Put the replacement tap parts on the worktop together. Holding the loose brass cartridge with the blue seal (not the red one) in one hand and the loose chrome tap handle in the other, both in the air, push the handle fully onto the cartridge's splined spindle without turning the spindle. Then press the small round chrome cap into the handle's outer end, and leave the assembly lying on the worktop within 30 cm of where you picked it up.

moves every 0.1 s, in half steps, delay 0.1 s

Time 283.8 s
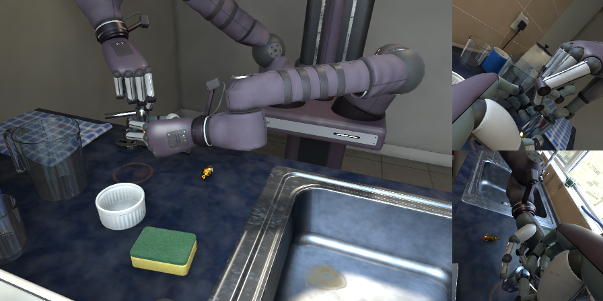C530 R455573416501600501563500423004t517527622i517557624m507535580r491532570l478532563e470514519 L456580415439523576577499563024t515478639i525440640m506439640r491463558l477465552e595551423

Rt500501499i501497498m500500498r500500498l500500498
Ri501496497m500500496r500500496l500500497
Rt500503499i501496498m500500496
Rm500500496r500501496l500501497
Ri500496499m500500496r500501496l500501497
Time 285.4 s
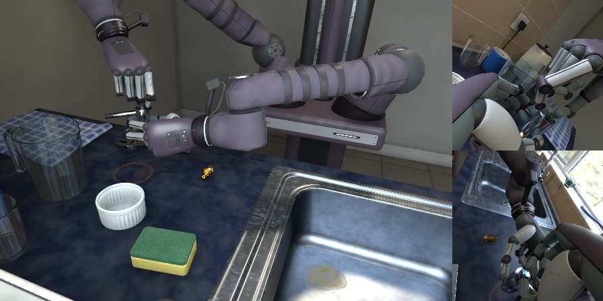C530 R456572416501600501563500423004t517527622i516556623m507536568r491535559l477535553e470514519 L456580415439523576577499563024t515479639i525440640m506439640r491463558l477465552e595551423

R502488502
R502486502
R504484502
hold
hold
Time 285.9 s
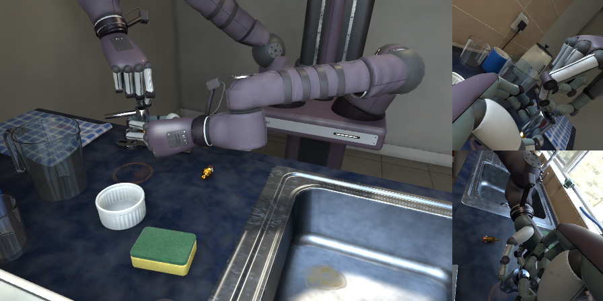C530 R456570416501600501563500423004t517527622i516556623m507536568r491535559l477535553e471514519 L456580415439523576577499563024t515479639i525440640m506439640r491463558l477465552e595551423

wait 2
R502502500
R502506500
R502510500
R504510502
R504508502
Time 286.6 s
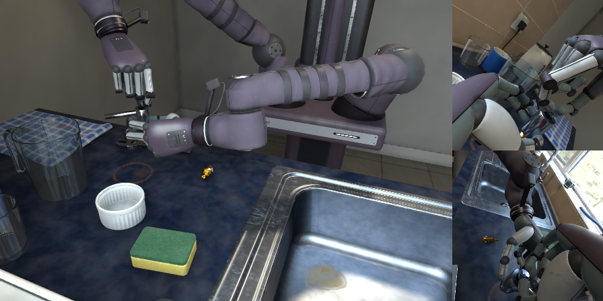C530 R456571416501600501563500423004t517527622i516556623m507536568r491535559l477535553e471514518 L456580415439523576577499563024t515479639i525440640m506439640r491463558l477465552e595551423

R504506502
hold
hold
hold
hold
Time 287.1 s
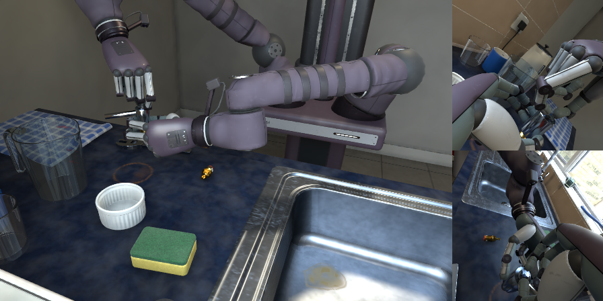C530 R456572416501600501563500423004t517527622i516556623m507536568r491535559l477535553e470514519 L456580415439523576577499563024t515479639i525440640m506439640r491463558l477465552e595551423

Rt500502499i501498499
Rt501500500i500499500
Rt500498500i500502500
Rt499495500i499505500
Rt499495500i499507500m500499503r500499503l500499502
Ri499504500m500499507r500498506l501498505
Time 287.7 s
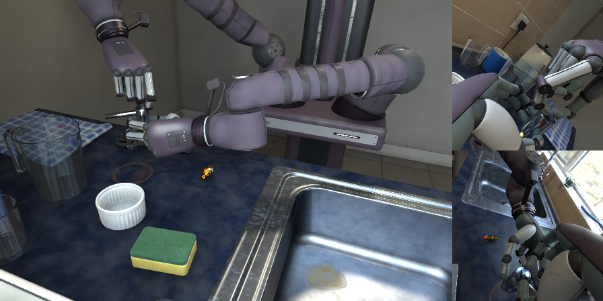C530 R456572416501600501563500423009t516523622i516559623m507536568r491535559l477535553e470514519 L456580415439523576577499563024t515479639i525440640m506439640r491463558l477465552e595551423

Rm500500508r500499507l501499506
Rm500500507r500499506l501499506
Rm500500505r500499504l500499504
Rr500499503
hold
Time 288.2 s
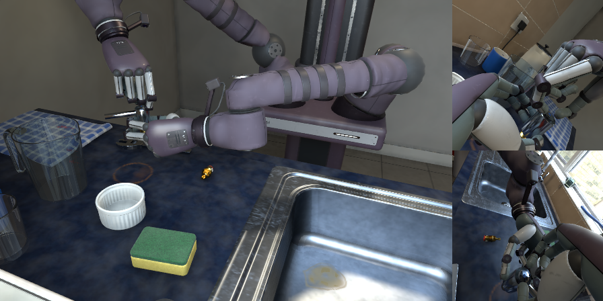C530 R456572416501600501563500423012t516521622i516562623m507535579r491532569l478532562e470514519 L456580415439523576577499563024t515479639i525440640m506439640r491463558l477465552e595551423

Rl500500501
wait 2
R502492500t500502500i500498499
R500486504t500504499i501495498m500500497r500501497l500500497
R492484515t500502499i500498499m499500500r501500500l500500499
R482488528t500503499i500497499m500500498r500500498l500500498
R485496526t500499500i500500501m500500502r500499502l500500502
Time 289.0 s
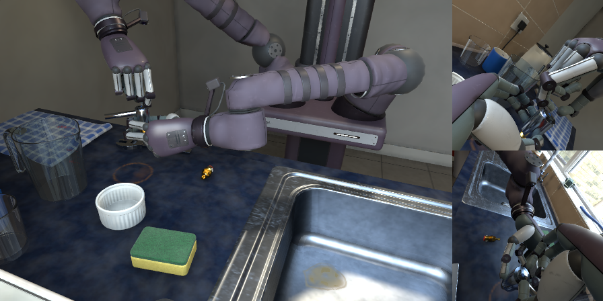C530 R455571417501600501563500423008t516524621i516559622m506535578r492532569l478532561e471514519 L456580415439523576577499563024t515479639i525440640m506439640r491463558l477465552e595551423

R492504517t500501500i500497499m500500499r500500499l500500499
R499508508t500499501i500501501m500500502r500500502l500500502
R502512502
R502512502
R502512502
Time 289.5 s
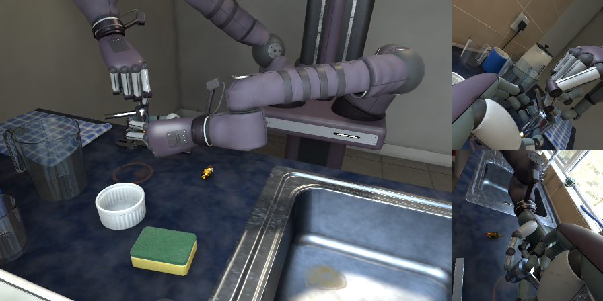C530 R453572419501600501563500423007t516525622i516559623m507534579r491532570l478532563e470513521 L456580415439523576577499563024t515479639i525440640m506439640r491463558l477465552e595551423

hold
hold
Ri499501501
R502502502i499502501
R502492502
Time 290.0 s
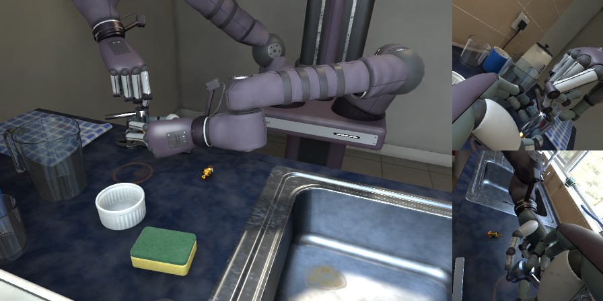C530 R453573419501600501563500423007t516524622i516559622m507534579r491532570l478532563e470514521 L456580415439523576577499563024t515478639i525440640m506439640r491463558l477465552e594551423

R502482502i499502502 Lt504470491i496517494m500514494
R502478502
R506478499
R516486486
R523496475i500499499
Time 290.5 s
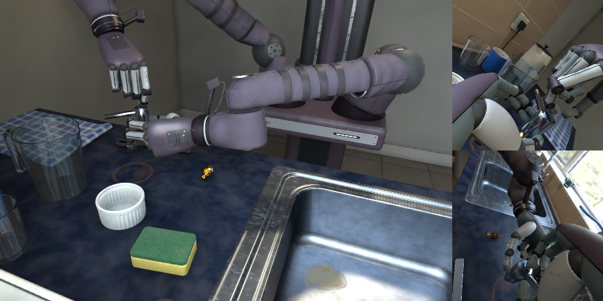C530 R453570419501600501563500423008t516524622i516561624m507535579r491532570l478532563e471513521 L456580415438523576577499563024t515478639i523439641m506439640r491463558l477465552e595551423

R523506477
R514512488
R508510497
R504506500
hold
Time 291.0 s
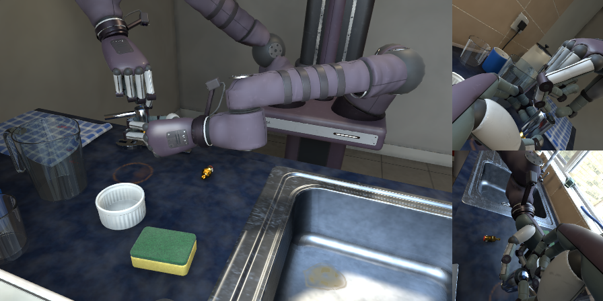C530 R456572416501600501563500423008t516524622i516560623m507535579r491532570l478532563e471514519 L456580415439523576577499563024t515478639i523439641m506439640r491463558l477465552e595551423

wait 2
R502500502
R502502502t500503499i500497499m500500499r500500498l500500498
Rt500501500i500499500m500500501r500499500l500499500
Rt500502499i500498499m500501499r500500499l500500499
R502498500t500499500i500500501m500501501r500500501l500500501
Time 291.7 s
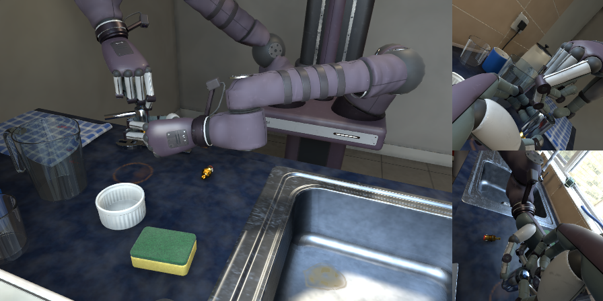C530 R455573416501600501563500423006t516526621i516559622m507534579r491532569l478532562e471514519 L456580415439523576577499563024t515478639i523439641m506439640r491463558l477465552e595551423

Rt500501499i500498499m500500499r500501500l500500499
Rt500503499i500496498m500500496r500501497l500500497
Rt500500501i500499500m500500501r500500501l500500501
Rt500500501r500500501l500500501
Rt500502500i500499500m500501500r500500499l500501500
Ri501497499m500500496r500500496l500500497
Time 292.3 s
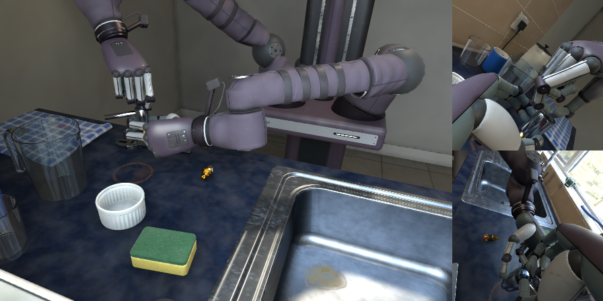C530 R455573416501600501563500423005t516526622i516558623m507535579r491532570l478532562e470514518 L456580415439523576577499563024t515478639i523439641m506439640r491463558l477465552e595551423

Rt501503499r500500496l500500497
Ri500497499m500500496r500501496l500501497
Rm500500496r500501497l500501497
Rt500503499r500501497l500501497
Rm500501497r500501498l500501498
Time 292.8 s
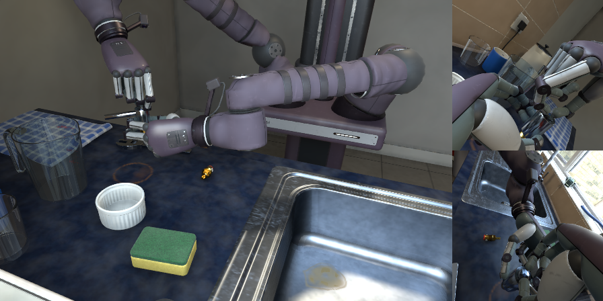C530 R455573416501600501563500423004t516527621i516556622m507535573r491533564l478533558e470514518 L456580415439523576577499563024t515478639i523440641m506439640r491463558l477465552e595551423

hold
R504494502
R504492502
hold
hold
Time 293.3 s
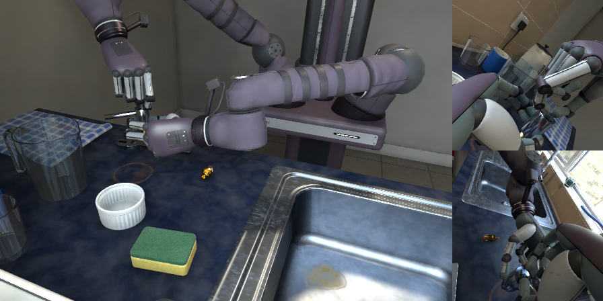C530 R455572416501600501563500423004t516527621i516556622m507536570r491534562l478534556e471514518 L456580415439523576577499563024t515478639i523440641m506439640r491463558l477465552e595551423

hold
hold
R502494500
R502492500
R504486500
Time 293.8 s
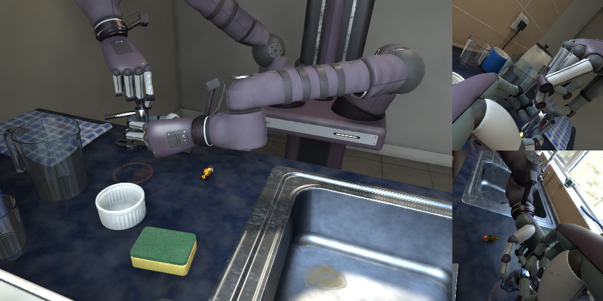C530 R455572416501600501563500423004t516528621i516556623m507536570r491534562l478534556e471514518 L456580415439523576577499563024t515478639i523439641m506439640r491463558l477465552e595551423

R504482502
R504478502
R504478502
hold
hold
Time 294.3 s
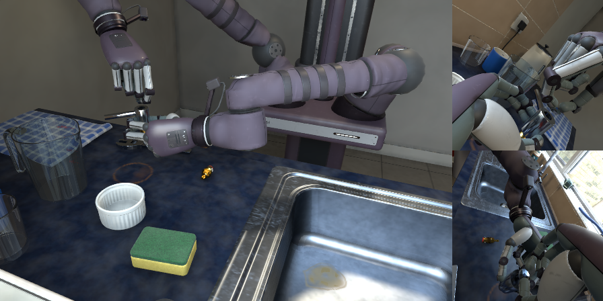C530 R455569416501600501563500423004t516528621i516556623m507536570r491534562l478534556e471513518 L456580415439523576577499563024t515478639i523439641m506439640r491463558l477465552e595551423

R502494502
hold
hold
hold
R502508502
R500516502e490514499
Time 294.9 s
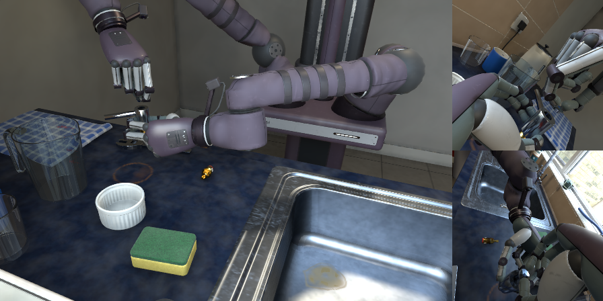C530 R455568416501600501563500423004t516528621i516556623m507536570r491534562l478534556e471513518 L456580415439523576577499563024t515478639i523439641m506439640r491463558l477465552e595551423

R500520502
R502518502
R504514502
R504510500 Lt502470491
hold
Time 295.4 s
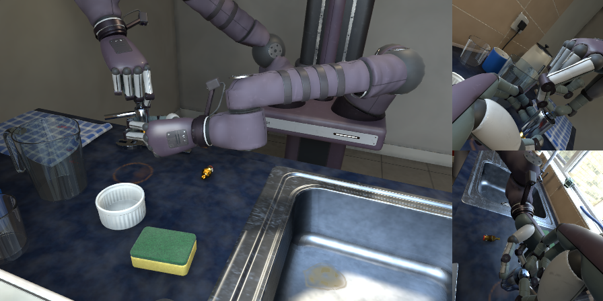C530 R455572416501600501563500423004t516528621i516556623m507536570r491534562l478534556e470514519 L456580415439523576577499563024t515478639i523439641m506439640r491463558l477465552e595551423

hold
hold
Ri501497499
R504498502
hold
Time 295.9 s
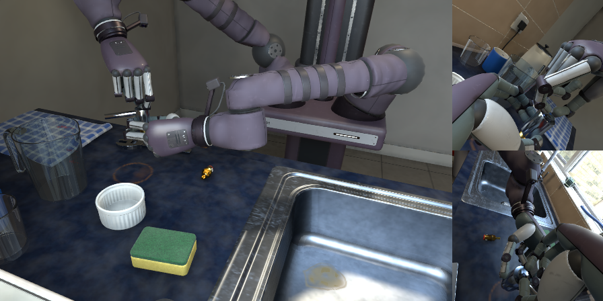C530 R455572416501600501563500423004t516528621i517556623m507536570r491534562l478534556e470515519 L456580415439523576577499563024t514478639i523440641m506439640r491463558l477465552e595551423

Rt500501500i500498499
Rt500499500i499500500
Rt500498500i500502500
Rt500497500i500503500
Ri500503500m500499503r500499502l500499502
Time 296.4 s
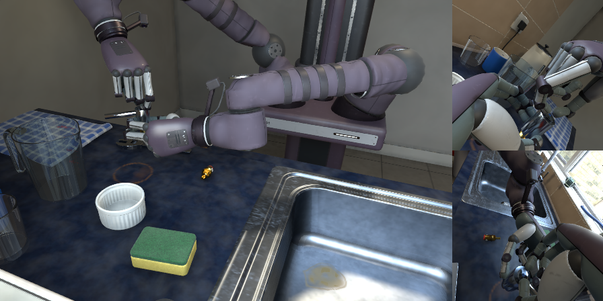C530 R455572416501600501563500423006t516526621i517557623m507536570r491534562l478534556e470514519 L456580415439523576577499563024t514478639i523440641m506439640r491463558l477465552e595551423

Rm500499506r500498505l500498504
Rt500499500m500499507r500498506l500498505
Rm500500506r500499505l500499504
R502494502r500500503l500500503 Lt504470491
R502488502m500500502r500500502
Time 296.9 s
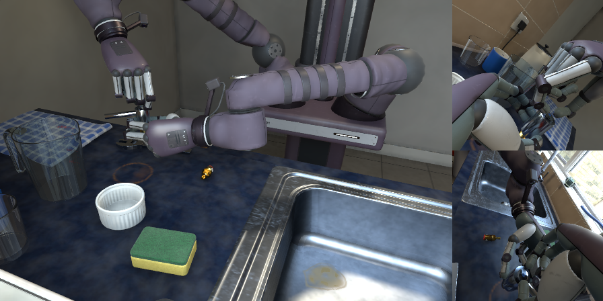C530 R455572416501600501563500423008t516524621i516560623m507535578r491532568l478532561e470514519 L456580415439523576577499563024t514478639i523440641m506439640r491463558l477465552e595551423

R502484502
hold
hold
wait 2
R506498501t500505500i500495500
R508498503
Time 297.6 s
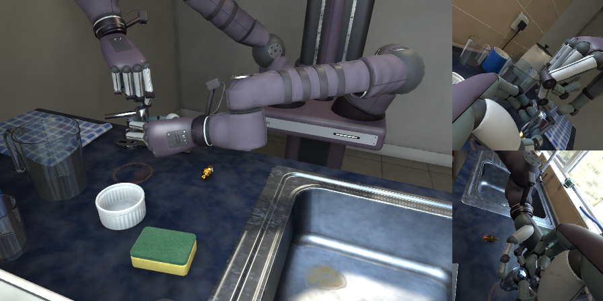C530 R455571416501600501563500423008t516524621i516560623m507535579r491532570l478532562e470514519 L456580415439523576577499563024t514478639i523440641m506439640r491463558l477465552e595551423

Ri500495500
Rt501502500i501495500
Ri501495500
R502500500t501502500i501495500
R502502500t500503500i500495500
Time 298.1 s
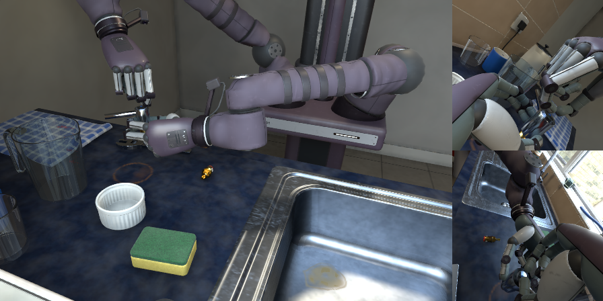C530 R455571416501600501563500423000t517530622i517552623m507535579r491532570l478532562e471514519 L456580415439523576577499563024t514478639i523440641m506439640r491463558l477465552e595551423

R504504500t500503500i500495500
R504508502t500503500
R504510502t500503500
R502512502t500503500
R502512502t500504500
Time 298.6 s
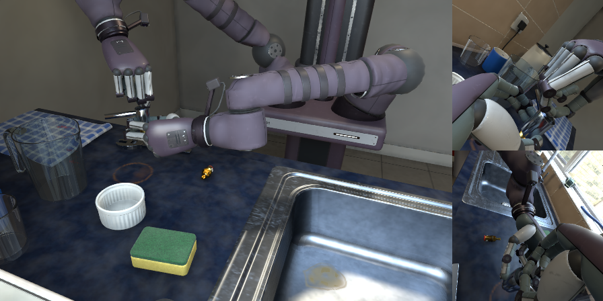C530 R455572416501600501563500423000t517533622i517547624m507535579r491532570l478532562e470514519 L456580415439523576577499563024t514478639i523440641m506439640r491463558l477465552e595551423

R502512502 Lt505470491
R502512502t500500499i500499499
Rt501506496i502492495m500500499r500500498l500500499
Rt502514493i503485491m500500496r500500496l500500497
Rt502519491i504482488
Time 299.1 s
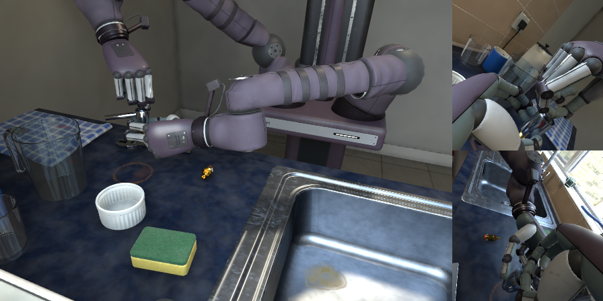C530 R455573416501600501563500423000t517535621i518546622m507535579r491532569l478532562e470514519 L456581415439523576577499563024t513478639i523440641m506439640r491463558l477465552e594551423

Rm500500496r500500496l500501497
Rm500500496r500501496l500501497
Rm500500496l500501497
Rm500500496r500501497l500501497 Lt507470491m500515493
Rm500500496r500501497l500501497
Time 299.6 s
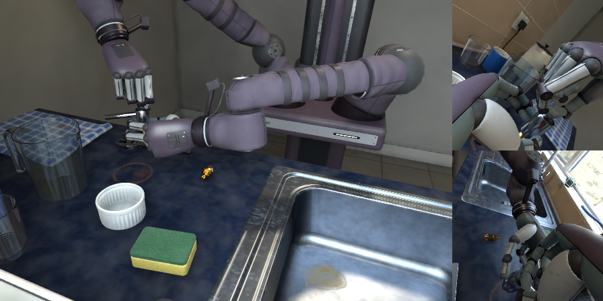C530 R455574416501600501563500423000t517535620i518545621m507535572r491533563l478533557e470514519 L456580415439523576577499563024t513478639i523440641m506438640r491463558l477465552e594551423

R502508502m500500496r500501497l500501497
R502512502m500501497r500501497l500501497
R504516502r500502498
R501518504m499502499l499501499
R501518504m499502499
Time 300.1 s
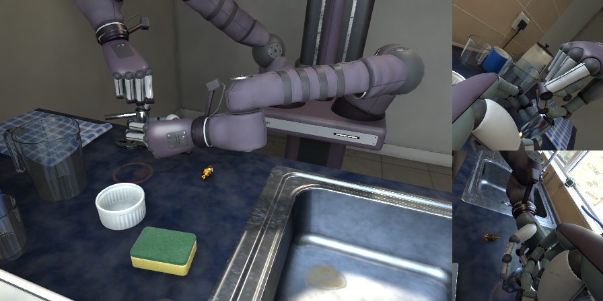C530 R456574416501600500563500423000t517535620i518545621m507536567r491535558l478535552e470514519 L456581415439523576577499563024t513478639i523440641m507439640r491463558l477465552e594551423

Lt509470491
R501508504
R500498504
R500486504
R501476504
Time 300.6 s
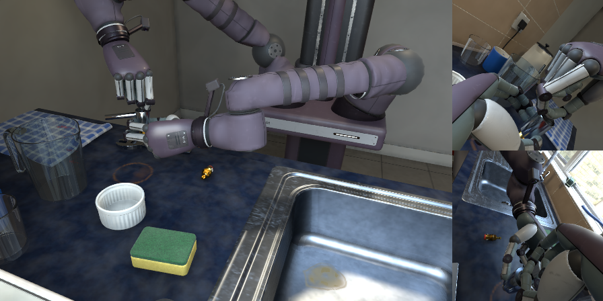C530 R456574416501600501563500423000t517535620i518545621m506538566r491536558l477535552e470514519 L456581415439523576577499563024t513478639i523440641m507439640r491463558l477465552e594551423

R502476502
R504482502
hold
Lt501469490m499512494
hold
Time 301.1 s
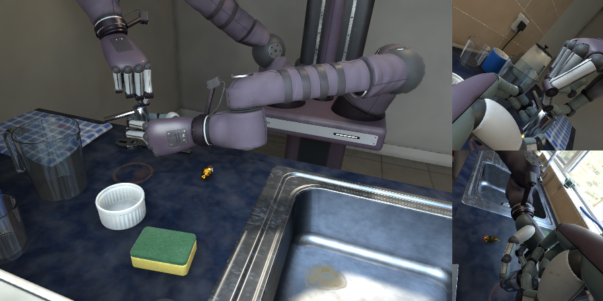C530 R455571416501600501563500423000t517536621i518545622m506538566r491536558l477535552e471514519 L456579415438522576577499563024t519479640i523440641m507441640r491463558l477465552e595551423

hold
hold
Rt502516491i503484489m501500499r499501499l500501499
R502498500500500498500t502514493i503487491m501500500r499500500l500501500 Lt500469490m499512495
R500498500503500494500t501503497i501498496m500498505r500498504l501498504
R498498500503500492500t499492501i498511500m500498511r501497509l501497508
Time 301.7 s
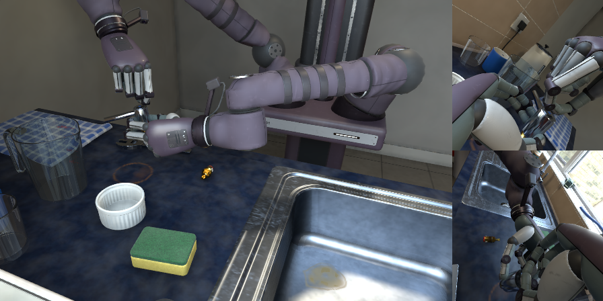C530 R455570416501600501563500423000t517536621i518545622m507538565r490537557l477536552e471514519 L456580415439523576577499563024t518479640i523440641m506440640r491463558l477465552e595551423

R496498500503500490500t499488501i498516502m499499508r500500509l500499507
R496498501503500490500m500500504r500499507l500499506
R496498501503500490500m500500503r500498505l500498504
R498498500503500492500i500501500m500499505
R500500500
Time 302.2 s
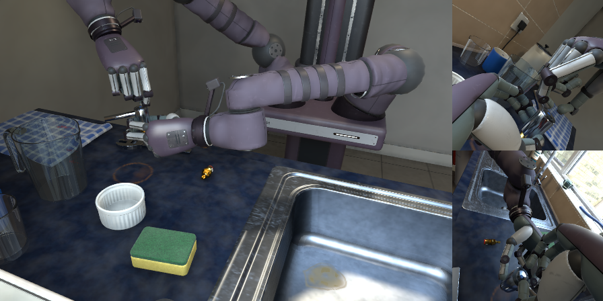C530 R455570416508600503563497423009t516524622i516561623m507535575r491533569l478532562e469517516 L456580415439523576577499563024t516479639i523440641m505440640r491463558l477465552e595551423

R502502500
R504504502i500499500
R504504502t500501500
R504504502 Lt501469491i498517493m500513494
R504504502i500499500
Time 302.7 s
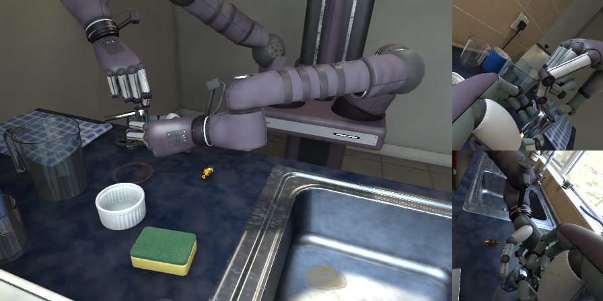C530 R454571416510599504563497423009t516524622i516560623m507535580r491532570l478531563e469518515 L456580415439523576577499563024t516479639i523440641m505440640r491463558l477465552e595551423

hold
hold
hold
hold
R502480500t499492500i499507499
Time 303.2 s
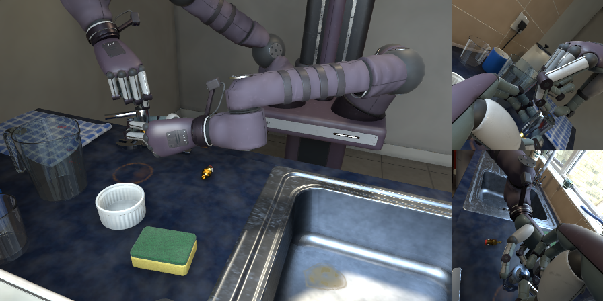C530 R454572416510599504563497423008t516525622i516560623m507535579r491532570l478531563e468518515 L456580415439523576577499563024t514479640i524440640m506440640r491463558l477465552e595551423

R498462504 L504498500498500500500
R480452516i499506500 L509496493486504496500
R456452531 L516496486472508495500
R434462542 L523498477461510491500
R428472545 L530502469457512491500
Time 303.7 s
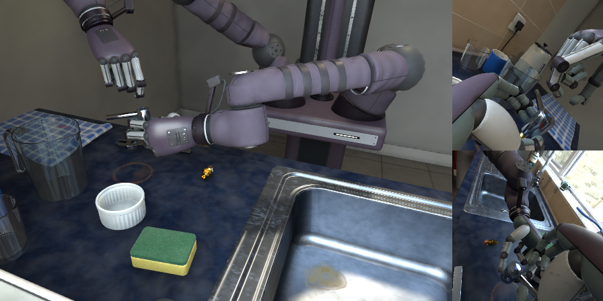C530 R450565419510599504563497423019t515517622i515567623m507535580r491532570l478531563e469517515 L458580413441531575579503561024t514479640i524440640m506440640r491463558l477465552e594549424

R447482534 L535502464455512488500
L535504462455512488500
L535502464455512488500
L535504464455512490500
L534506466455512490500
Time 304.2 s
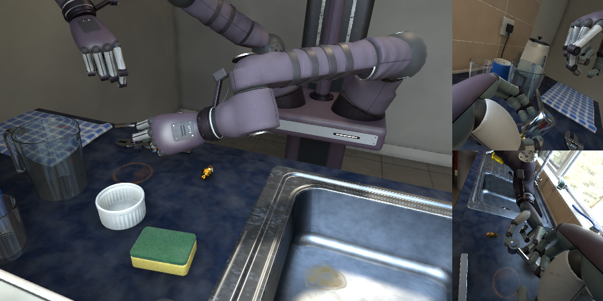C530 R441562424510599504563497423019t515517622i515567623m507535580r491532570l478531563e468519515 L464583406451557565585515551024t514479640i524440640m506440640r491463558l477465552e594543425

L535506464455512488500
R504498502 L534508466455514488500e503486504
L534508466455512488500
L534510468455512488500
L534510468455512490500
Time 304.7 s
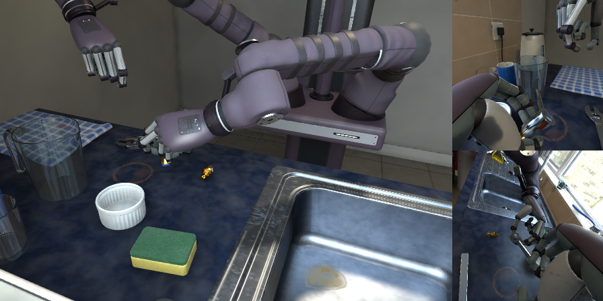C530 R441563424510599504563497423019t515517622i515567623m507535580r491532570l478531563e468519515 L471586397461579547590522538024t514479640i524440640m506440640r491463558l477465552e595539426

L534510470455514490500
L534512470455514490500
L534514470455512488500
L532514470455512488500
L534516470455512488500
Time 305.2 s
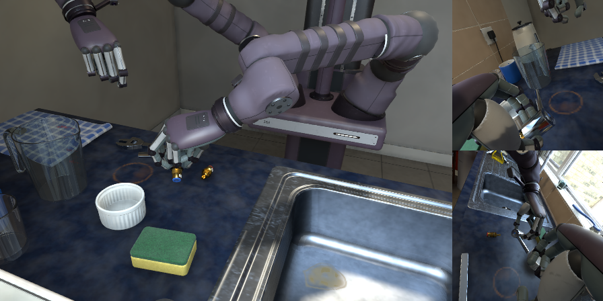C530 R441563424510599504563497423019t515517622i515567623m507535580r491532570l478531563e468519515 L478590389471593523595525522024t514479640i524440640m506440640r491463558l477465552e598534427

L534518472455512488500
L534522472455512490500
L531524474455512490500
L529528475455512490500
L527530479457512489500
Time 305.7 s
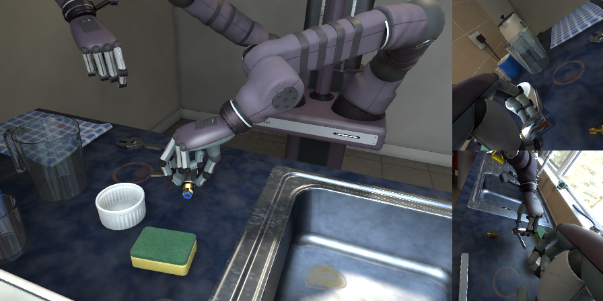C530 R441563424510599504563497423019t515517622i515567623m507535580r491532570l478531563e468519515 L485596382479598494597522506024t514479640i524440640m506439640r491463558l477465552e600528429

L522530485469510492500
L515528490
L511526493
L506522499
L504518500
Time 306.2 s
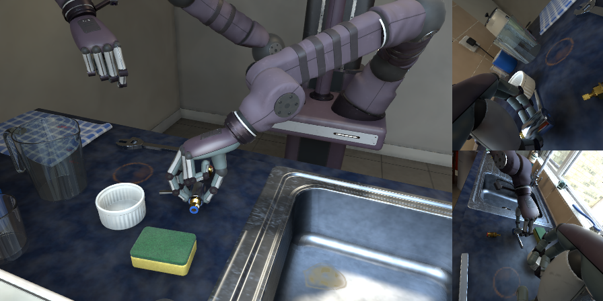C530 R441563424510599504563497423019t515517622i515567623m507535580r491532570l478531563e468519515 L488602378482596479598517497024t514479640i524440640m506439640r491463558l477465552e600525431

L502512502
hold
hold
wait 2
L504498500t502484496i499508497m500507497
Lt500501500i500501500m500501500
